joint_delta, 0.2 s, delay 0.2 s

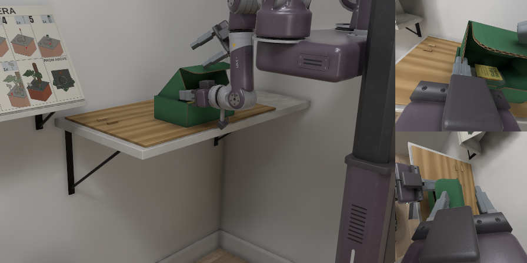R joints -20 2 71 92 -35 -44 -47, 443 44 227, 56 63 -54, 70 -2 71, 64. L joints -28 44 89 57 29 -91 5, 453 101 108, 99 2 -12, 2 -100 1, 2. Torso joints 855. Base. Camera -562 1142 434, 65 -70 -29, -73 -68 3

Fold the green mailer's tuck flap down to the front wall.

R502494496505495502504500 L498503500498502496498518 B500500500
